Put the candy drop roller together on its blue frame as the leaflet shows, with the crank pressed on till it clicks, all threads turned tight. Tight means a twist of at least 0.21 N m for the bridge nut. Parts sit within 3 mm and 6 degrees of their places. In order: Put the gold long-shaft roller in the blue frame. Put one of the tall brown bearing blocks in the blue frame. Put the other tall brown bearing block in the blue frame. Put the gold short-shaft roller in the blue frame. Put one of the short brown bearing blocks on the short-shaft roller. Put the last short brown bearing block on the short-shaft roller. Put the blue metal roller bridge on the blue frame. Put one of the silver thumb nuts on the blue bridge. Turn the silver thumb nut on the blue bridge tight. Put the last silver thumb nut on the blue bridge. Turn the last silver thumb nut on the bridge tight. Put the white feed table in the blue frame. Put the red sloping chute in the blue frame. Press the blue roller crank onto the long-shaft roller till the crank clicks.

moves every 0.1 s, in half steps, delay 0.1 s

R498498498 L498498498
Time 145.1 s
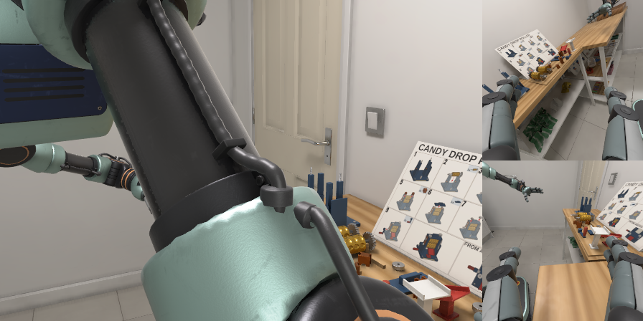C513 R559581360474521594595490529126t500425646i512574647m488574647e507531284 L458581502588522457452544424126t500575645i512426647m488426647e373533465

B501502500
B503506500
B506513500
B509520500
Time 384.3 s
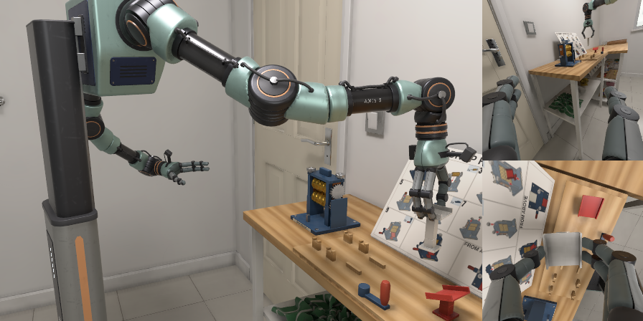C513 R600571456509599492428501431050t500466645i512534647m488534646e513512458 L451598626586502449449519416126t500575645i512426647m488426647e362545611

R527490621500458500500
R513488622500458500500
R501490624500456498500
R489490623500458498500
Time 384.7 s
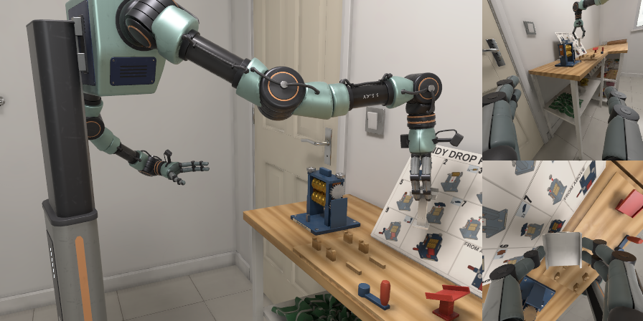C513 R605569483511599495454501411050t500466645i512534647m488534646e519512475 L451598626586502449449519416126t500575645i512426647m488426647e362545610

R477490621500458500500
R467490615500458500500
R457492614500460500500
R448492610500462500500
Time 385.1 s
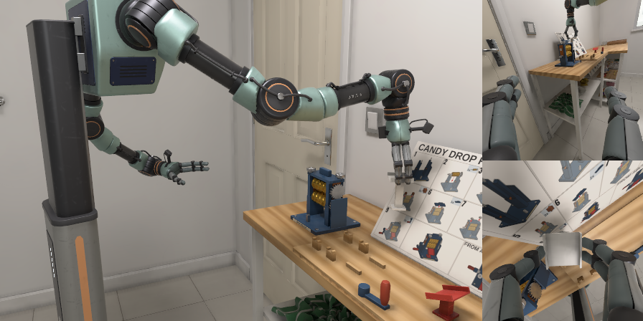C513 R599568510513599498484500401050t500466645i512534647m488534646e516518487 L451598626586502449449519416126t500575645i512426647m488426647e361545610

R442492608500462500500
R438492609502462500500
R438494607500464500500
R436492607500464502500
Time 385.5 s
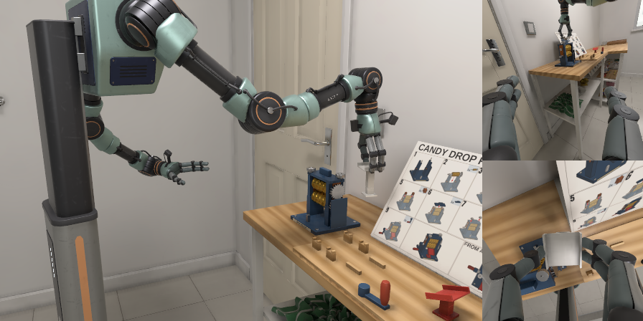C513 R589567531513599502510500400050t500466645i512534647m488534646e510525498 L451598626586502449449519416126t500575645i512426647m488426647e361545610

R438498605500464502500
R451522582500470500500
R464550561500478500500
R481566531502488500500
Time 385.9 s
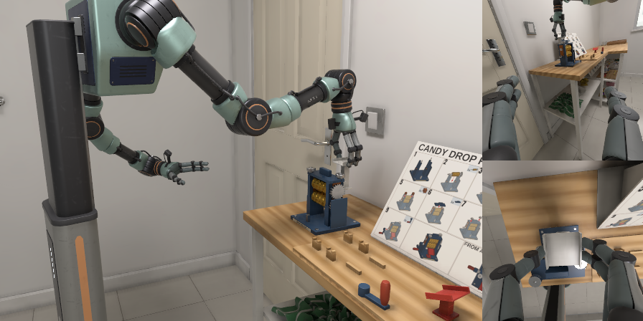C513 R575570554512599504536500407050t500466645i512534647m488534646e502529511 L451598627586502449449519416126t500575645i512426647m488426647e362545611

R492568508502496500500
R498558496
R500542496
R500522498
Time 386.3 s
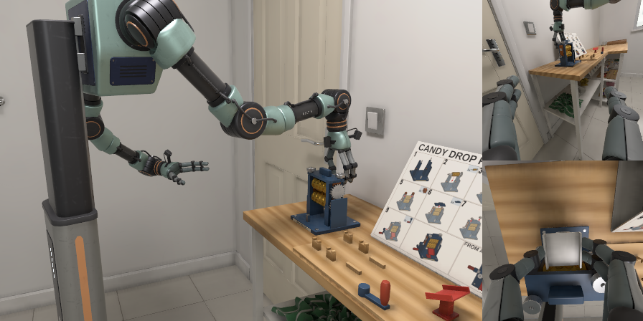C513 R574583557512599505540500408050t500466645i512534647m488534646e499531513 L451598626586502449449519416126t500575645i512426647m488426647e362545611

hold
hold
hold
hold
hold
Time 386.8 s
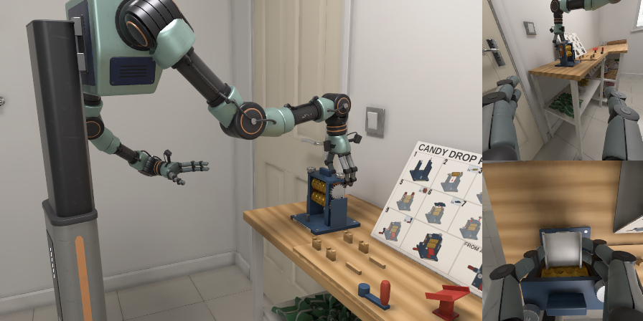C513 R574585557512599505540500408050t500466645i512534647m488534646e499531513 L451598626586502449449519416126t500575645i512426647m488426647e361545610

R498498496
R500498494
hold
hold
R498498498
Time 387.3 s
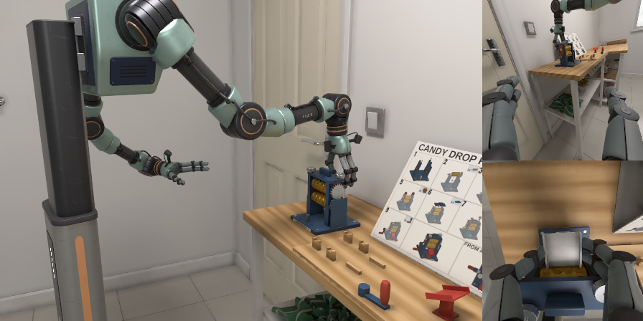C513 R574585556512599505540500408050t500466645i512534647m488534646e499532512 L451598626586502449449519416126t500575645i512426647m488426647e362545611

hold
R498498500
R498500500498500502500
R498502500
R498504500
R498508500
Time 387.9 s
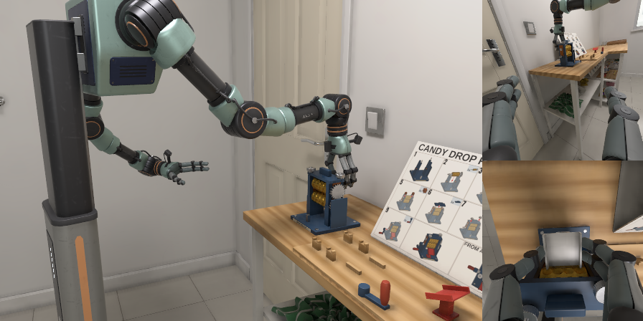C513 R574586557511599504540500408050t500466645i512534647m488534646e499531513 L451598626586502449449519416126t500575645i512426647m488426647e362545610

R498508498
R498508498
R498510498
R498510498
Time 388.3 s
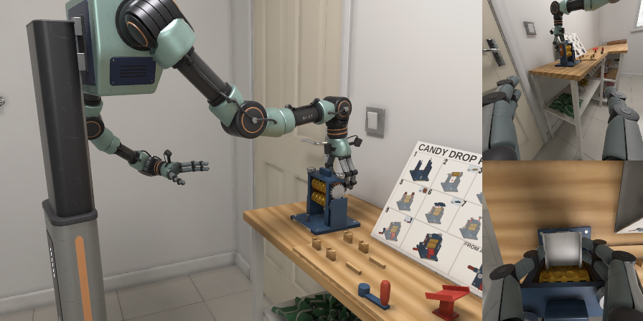C513 R574588557511599504540500408050t500466645i512534647m488534646e499531513 L451598626586502449449519416126t500575645i512426647m488426647e362545610

R498510496
R498508496
R496510496
R496510498
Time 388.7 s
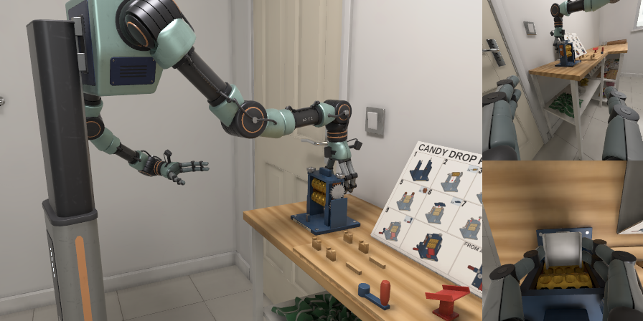C513 R574590557511599504540500408050t500466645i512534647m488534646e499531513 L451598626586502449449519416126t500575645i512426647m488426647e361545610

R496510498
R498508496
hold
R498502496
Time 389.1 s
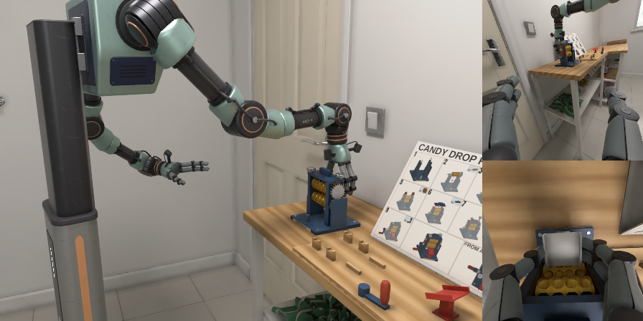C513 R574592557511599504540500408050t500467645i512534647m488534646e499531514 L451598626586502449449519416126t500575645i512426647m488426647e361545610

hold
hold
R500498498500500500500
hold
hold
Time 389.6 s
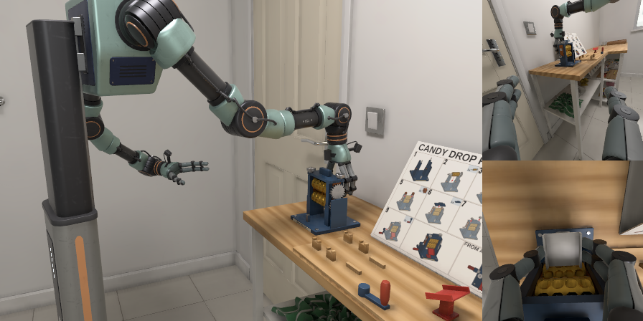C513 R574592557511599504540500408050t500467645i512534647m488534646e499530514 L451598626586502449449519416126t500575645i512426647m488426647e362545611

hold
Rt500511498i500491499m500491499
Rt500502500i500498500m500498500
Rt500499500i500501500m500501500
Rt500498500i500502500m500502500
Rt500497500i500504500m500504500
Rt500494500i500505500m500505500
Rm500506500
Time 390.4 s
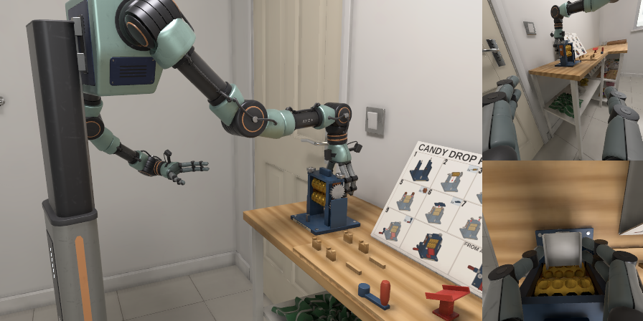C513 R574592557511599504540499408055t500464645i512536647m488536646e499530514 L451598626586502449449519416126t500575645i512426647m488426647e362545610

Ri500502500m500505500
Rt500499500m500504500
hold
R498492498
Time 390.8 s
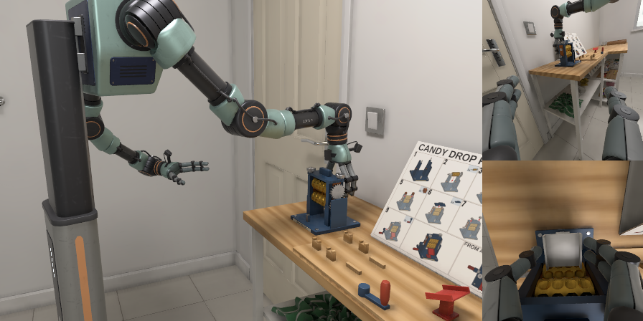C513 R574592557511599504540499408065t500459645i512540647m488542647e499530514 L451598626586502449449519416126t500575645i512426647m488426647e361545610

R496476498
R496454498t500497500i500503500m500503500
R496434496m500504500
R498418496m500503500
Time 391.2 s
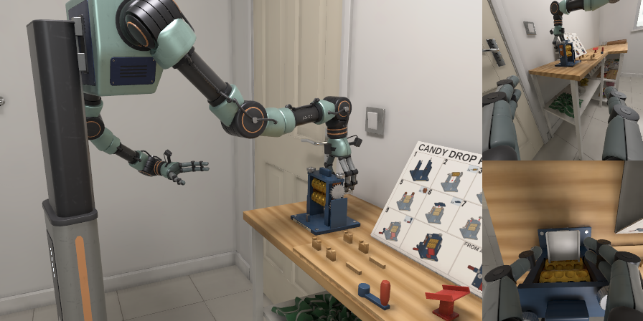C513 R574586557511599504540500408067t500458645i512541647m488544647e499531513 L451598626586502449449519416126t500575645i512426647m488426647e361545610

R498404498m500499500
R501410484500506500500
R504440450498516496500m500497500
R509472418496526490500
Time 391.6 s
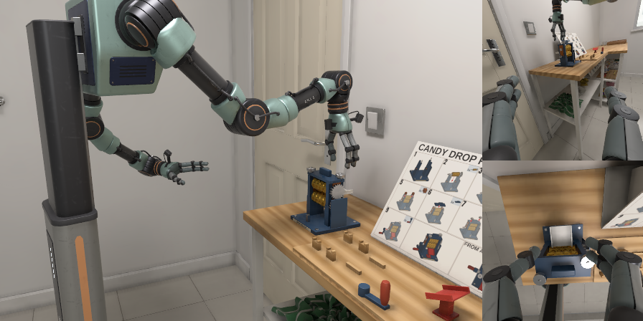C513 R574567554512599504537499407070t500456645i512543647m488544647e501529513 L451598627586502449449519416126t500575645i512426647m488426647e362545611

R510504400496532488500m500499500
R512520393496534488500
R512526393496534488500
R512526393495536486500
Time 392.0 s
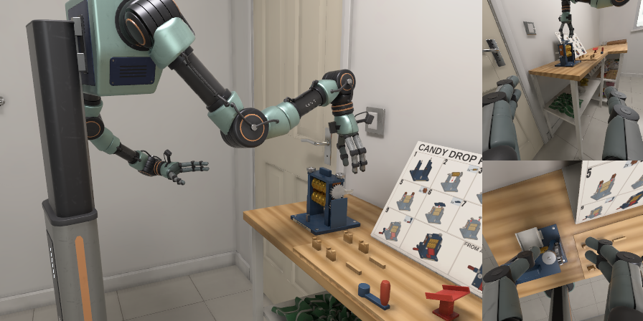C513 R577568533521598497513494401070t500456645i512543647m488543647e499535499 L451598626586502449449519416126t500575645i512426647m488426647e362545611

R512524397495536486500
R512524395495534486500
R512524393495534486500
R510524394495534486500
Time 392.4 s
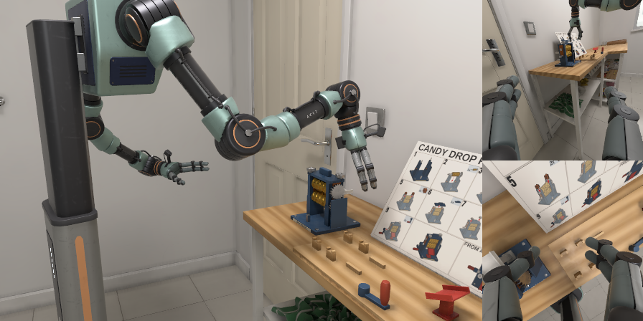C513 R580574510529595487486491401070t500456645i512543647m488543647e497537481 L451598626586502449449519416126t500575645i512426647m488426647e362545611

R512524393495536486500
R512524397496534488500
R512524397496534488500
R512524397495534486500
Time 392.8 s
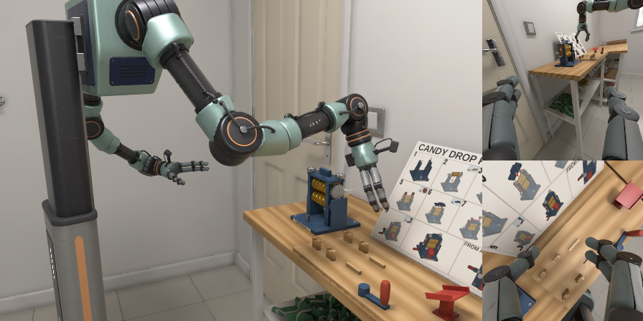C513 R583579489532592477463490408070t500456645i512543647m488543647e495535466 L451598626586502449449519416126t500575645i512426647m488426647e362545611

R512524395495534486500
R512524395495534486500
R512522395495536486500
R510522398493534486500
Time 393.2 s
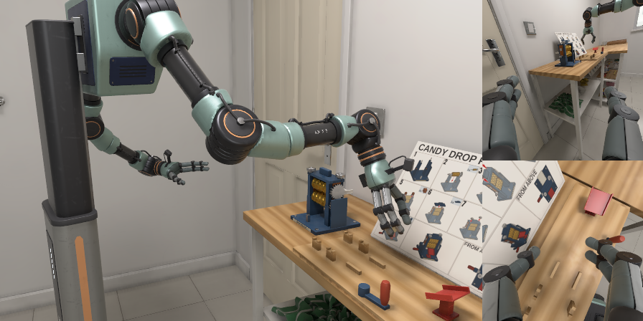C513 R587585464534587464437493423070t500456645i512543647m488543647e494531455 L451598626586502449449519416126t500575645i512426647m488426647e362545611

R512522397493534486500
R510522406496532488500
R511520416496528488500
R509520434498522490500
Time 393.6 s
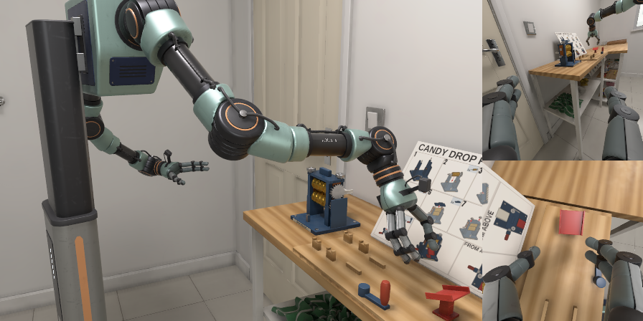C513 R590591442531583453419497441070t500456645i512543647m488543647e495528451 L451598626586502449449519416126t500575645i512426647m488426647e362545611

R506518452498514494500
R505514472
R502508488
hold
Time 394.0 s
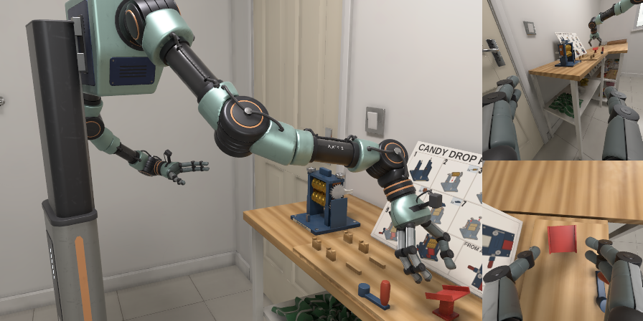C513 R592595433530581450414500449070t500456645i512543647m488543647e498527453 L451598626586502449449519416126t500575645i512426647m488426647e362545611

hold
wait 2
R496498502
R496496504500502500500
R498496502
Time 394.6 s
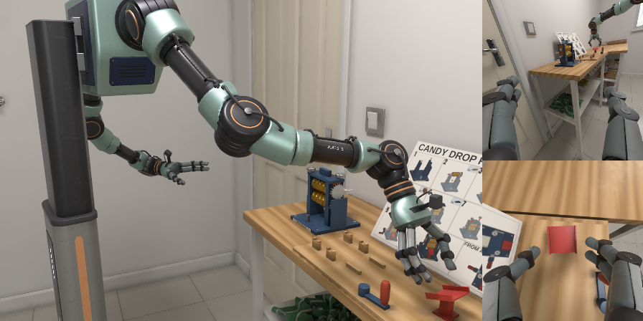C513 R592595433530581450414500448070t500456645i512543647m488543647e498527453 L451598626586502449449519416126t500575645i512426647m488426647e362545611

hold
hold
R502510492500498498500
R505522484
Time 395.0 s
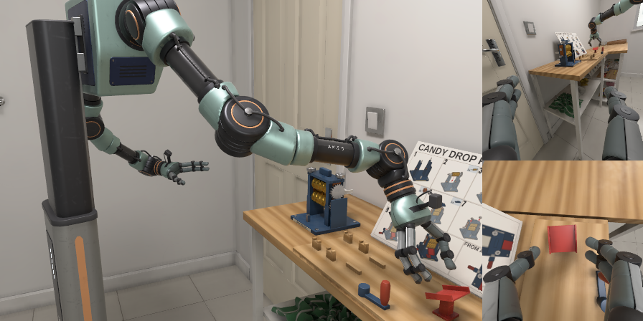C513 R592595433529581449414499449070t500456645i512543647m488543647e498527454 L451598626586502449449519416126t500575645i512426647m488426647e362545611

R509528480
R511528480
R507522484500500498500
R504516490
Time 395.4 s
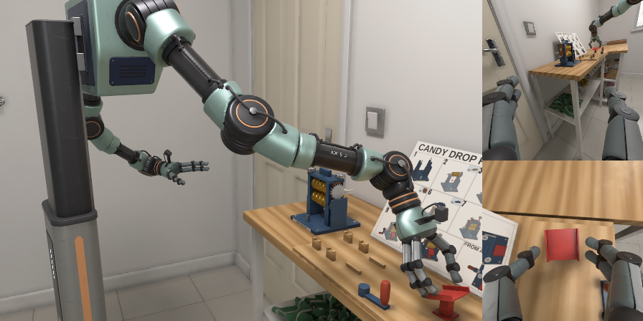C513 R594601429530581450414500449070t500456645i512543647m488543647e502526458 L451598626586502449449519416126t500575645i512426647m488426647e362545611

R500506494
R498500498
hold
Rt500504500i500496500m500496500
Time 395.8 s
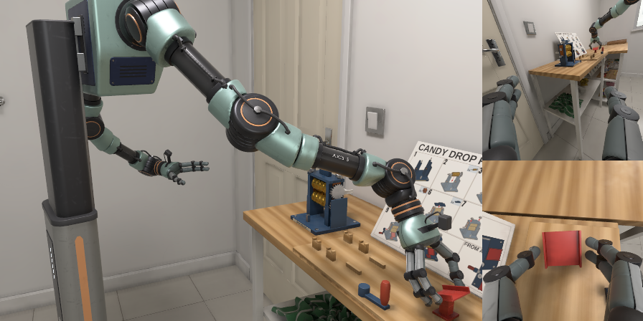C513 R595603428531581450414501448070t500456645i512543647m488543647e503526460 L451598626586502449449519416126t500575645i512426647m488426647e362545611

Rt500512500i500488500m500488500
Rt500504500i500497500m500497500
Rt500509499i500493499m500493499
Rt500522495i500483497m500483497
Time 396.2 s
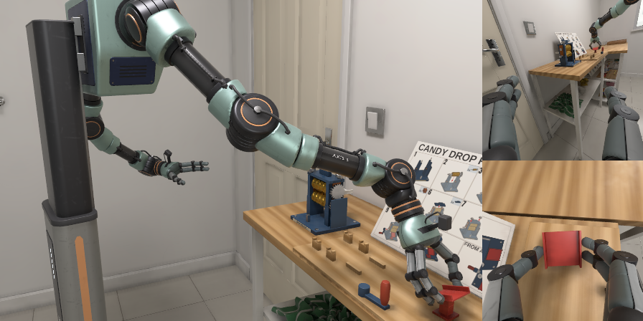C513 R595603428531581450414501448055t500463646i512536647m488536647e503526460 L451598626586502449449519416126t500575645i512426647m488426647e362545611

Rt500534488i500473493m500473493
Ri500474493
Rt500530490i500476494m500476494
Rt500525492i500478495m500479495
